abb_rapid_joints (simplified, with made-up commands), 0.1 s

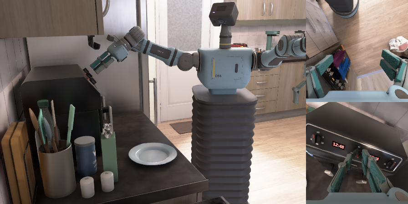R joints 15 111 107 -119 90 59, 342 -619 325, 30 -74 -60, -79 -54 27, 28. L joints 105 0 2 0 -107 0, 553 212 221, 0 0 -100, 0 100 0, 120. Torso joints 348. Camera 1483 -312 500, -96 -6 -28, -5 100 -2
T_ROB_R: MoveAbsJ [15.0,111.3,106.6,-118.6,89.9,59.4], v10, fine, tool0;
T_ROB_R: g_MoveTo 28.0;
T_ROB_L: MoveAbsJ [104.9,0.0,2.1,0.0,-107.1,0.0], v10, fine, tool0;
T_ROB_L: g_MoveTo 120.0;
Set_torso [348.3];

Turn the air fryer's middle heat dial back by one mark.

T_ROB_R: MoveAbsJ [14.5,110.8,105.7,-119.1,89.3,58.9], v40, fine, tool0;
T_ROB_R: g_MoveTo 25.0;
T_ROB_L: MoveAbsJ [104.5,0.0,2.9,0.0,-107.5,0.0], v40, fine, tool0;
